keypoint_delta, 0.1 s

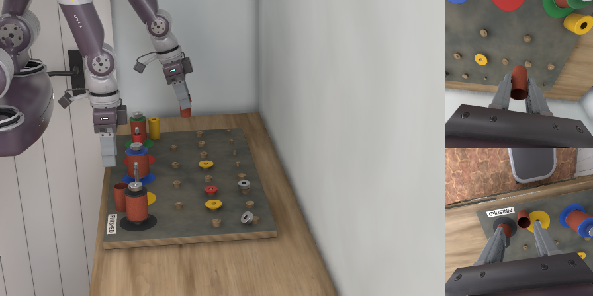R -268 636 1459, 0 100 0, -10 0 100, 52. L -114 633 1805, 26 97 1, -3 -1 100, 29. Base. Camera 798, -1 39 92, 100 2 0

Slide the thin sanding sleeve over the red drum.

R500500500500500500500500500 L450501479501500491495499500 B500500500
